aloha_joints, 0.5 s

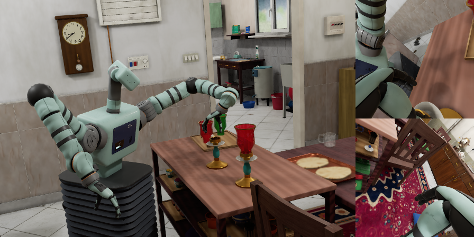R joints 20 146 -51 135 42 1 84, 353 -437 83, -9 2 -100, 100 1 -9, 81, tips 13 -10 103, 18 89 104, 3 90 105. L joints 117 79 -103 90 -96 138 -9, 452 323 175, 0 0 -100, 98 20 0, 64, tips 13 -1 104, 18 -78 105, 3 -78 105. Torso joints 156. Base. Camera 1194 -1358 683, -48 85 -23, 88 47 -9
[2.042, 1.374, -1.800, 1.572, -1.684, 2.400, -0.153, 0.79, 0.013, -0.001, 0.104, 0.018, -0.078, 0.105, 0.003, -0.078, 0.105, 0.345, 2.546, -0.889, 2.354, 0.726, 0.020, 1.469, 1.00, 0.013, -0.010, 0.103, 0.018, 0.089, 0.104, 0.003, 0.090, 0.105, 0.156, 0.000, 0.000, 0.000]

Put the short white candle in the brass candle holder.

[1.955, 1.681, -1.819, 1.600, -1.664, 2.341, -0.049, 0.79, 0.012, -0.001, 0.104, 0.017, -0.078, 0.105, 0.003, -0.078, 0.106, 0.343, 2.546, -0.887, 2.353, 0.727, 0.018, 1.470, 1.00, 0.013, -0.010, 0.103, 0.018, 0.089, 0.104, 0.003, 0.090, 0.105, 0.156, 0.000, 0.000, 0.000]
